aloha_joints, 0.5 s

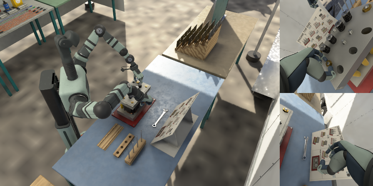R joints 143 43 52 117 57 0 -24, 502 -195 281, -1 0 -100, 99 10 -1, 15, tips 14 20 91, 15 58 92, 6 37 62, -9 33 55. L joints 140 22 21 110 -1 -13 -57, 504 105 199, 0 0 -100, -58 82 0, 12, tips 16 -21 91, 15 -54 92, 5 -37 54, -8 -35 48. Torso joints 722. Base. Camera 285 -1114 1428, 13 66 -74, 98 -20 -1
[2.449, 0.378, 0.358, 1.918, -0.021, -0.228, -0.995, 0.15, 0.016, -0.021, 0.091, 0.015, -0.054, 0.092, 0.005, -0.037, 0.054, -0.008, -0.035, 0.048, 2.501, 0.743, 0.905, 2.049, 0.999, -0.008, -0.422, 0.18, 0.014, 0.020, 0.091, 0.015, 0.058, 0.092, 0.006, 0.037, 0.062, -0.009, 0.033, 0.055, 0.722, 0.000, 0.000, 0.000]

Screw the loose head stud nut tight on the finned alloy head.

[2.506, 0.309, 0.401, 2.037, 0.157, 0.024, -0.592, 0.14, 0.015, -0.022, 0.091, 0.014, -0.056, 0.092, 0.005, -0.037, 0.059, -0.008, -0.034, 0.053, 2.503, 0.747, 0.904, 2.052, 1.000, -0.007, -0.422, 0.18, 0.015, 0.020, 0.091, 0.015, 0.058, 0.092, 0.006, 0.037, 0.062, -0.009, 0.034, 0.054, 0.722, 0.000, 0.000, 0.000]
